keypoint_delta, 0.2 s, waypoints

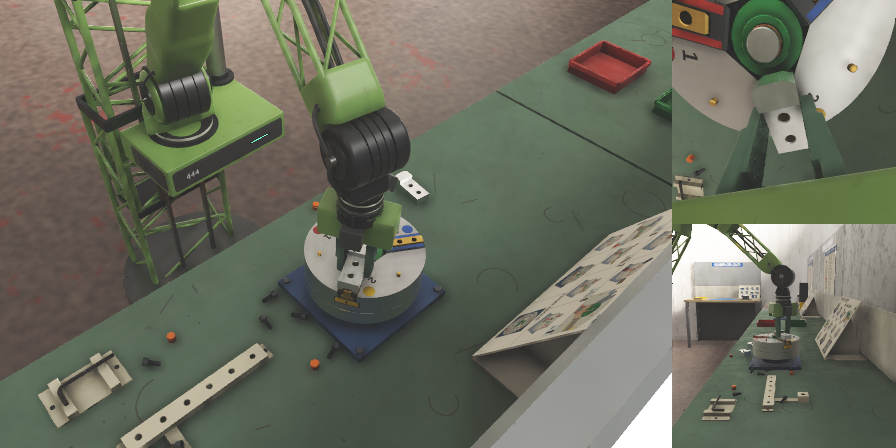R 47 714 593, 0 100 0, 95 0 -31, 32. Base. Camera 838, 2 72 70, 100 -2 0

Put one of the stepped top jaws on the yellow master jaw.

R500505500530500490470500509 B500500500
